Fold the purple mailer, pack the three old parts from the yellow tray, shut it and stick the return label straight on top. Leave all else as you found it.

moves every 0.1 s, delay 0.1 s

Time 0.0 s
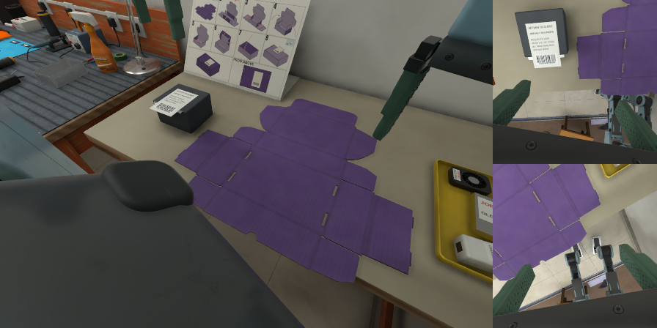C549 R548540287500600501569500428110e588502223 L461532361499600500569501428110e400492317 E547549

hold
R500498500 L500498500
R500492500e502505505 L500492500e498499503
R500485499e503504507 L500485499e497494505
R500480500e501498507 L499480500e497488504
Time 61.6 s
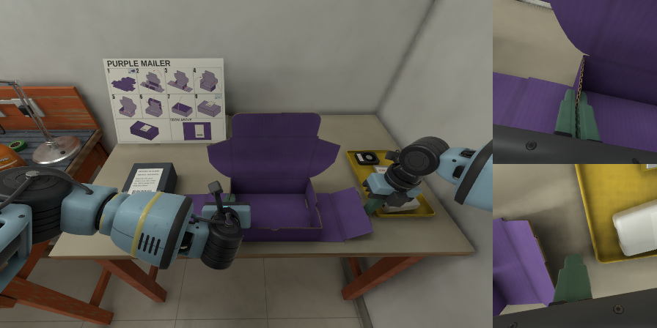C547 R586637332486599500599514499000e631557269 L488629341499553584600500501002e416573298 E500547

hold
hold
R493499502
R485497503500499500500
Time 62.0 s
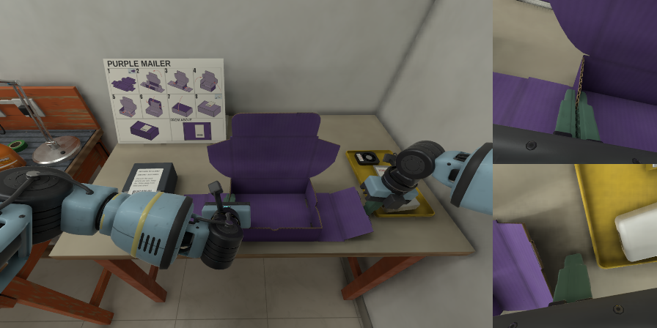C547 R586638332486599500599514499000e631558270 L488629341499553585600500501002e416573298 E500547

R480491503
R479485501500500500513
R478483500
R478484500500500500524
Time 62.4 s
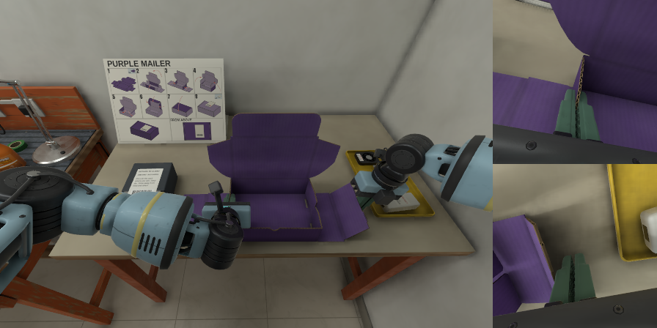C547 R577633333486599500599514500010e629558273 L488629341499553585600500501002e416573298 E500547

R477484501500500498500
R475483501500500496515
R474481501500500495500e486490518
R475481500500499494500
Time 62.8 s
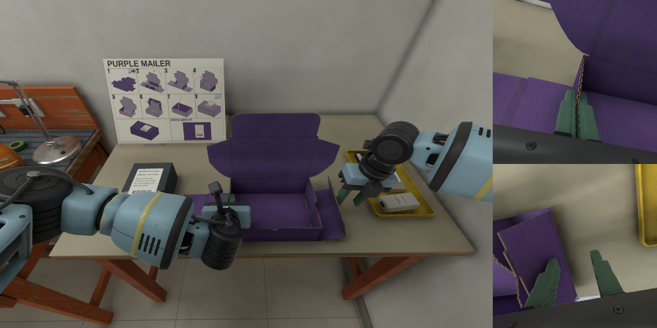C547 R567626333490600500600510500041e625556277 L487629341499553585600500501002e416573298 E500547

R484488500
R493496500
hold
hold
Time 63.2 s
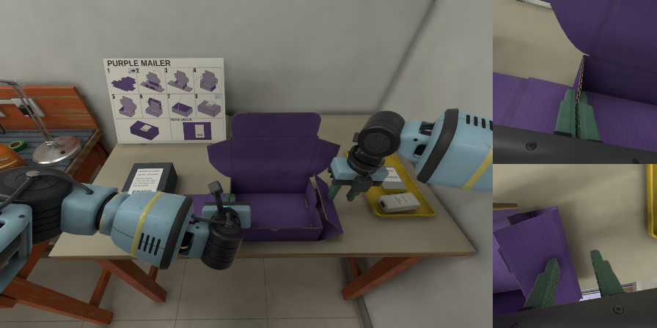C547 R562621333495600500600505500041e621553282 L487629341499553584600500501002e416573298 E500547

hold
hold
R488493501500500497515
R477487501500500494525
R472487501505500496500
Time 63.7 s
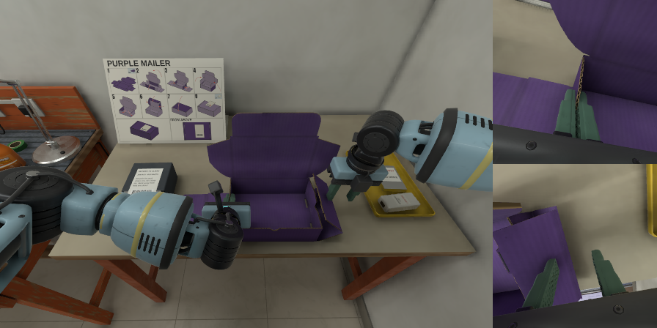C547 R560620333496600500600504500051e620552283 L487629341499554584600500501002e416573298 E500547

R475492501510500499508
R479498501513500500500
R481503501513500500500
R485508500512500500500
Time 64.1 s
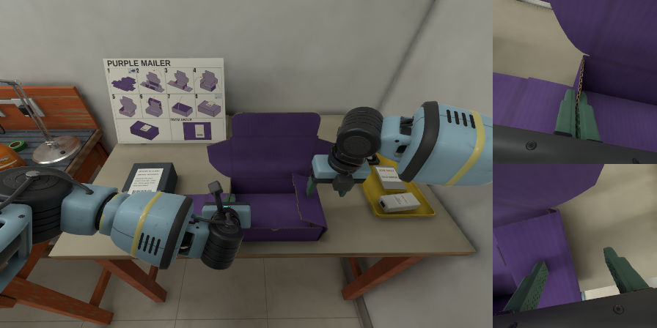C547 R550616333500599513600500500073e616551287 L487629341499553584600500501002e416573298 E500547

R488512500513500500500e498505501
R491516500513500499500
R492518501512500500488
R494522501512500500500
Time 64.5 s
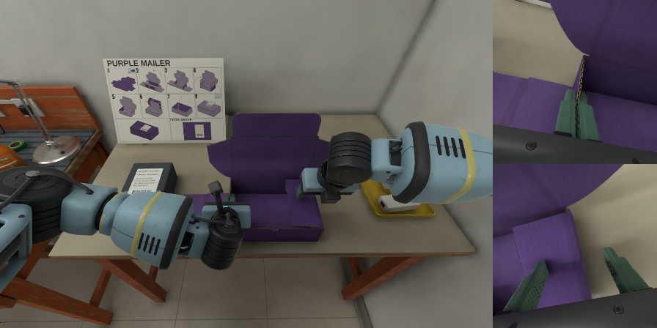C547 R544620333500595532600500500073e615554288 L487629341499553584600500501002e416573298 E500547

R497525500512500499478
R499525500512500499500
R502522500512500499482
R505516500508500499500
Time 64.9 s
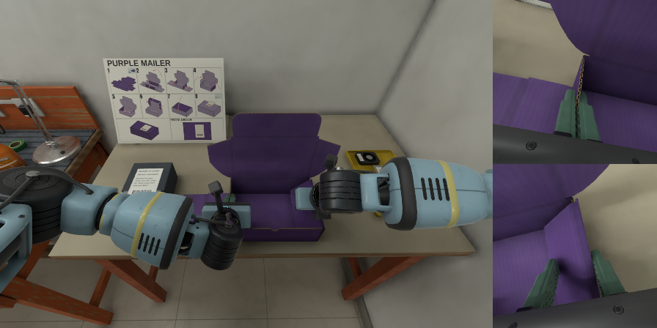C547 R542629333500587549600500500043e614561287 L488629341499553585600500501002e416573298 E500547

R504512499502499499490
R506508500500500497490
R507506500499501496490
R508505500499501496490
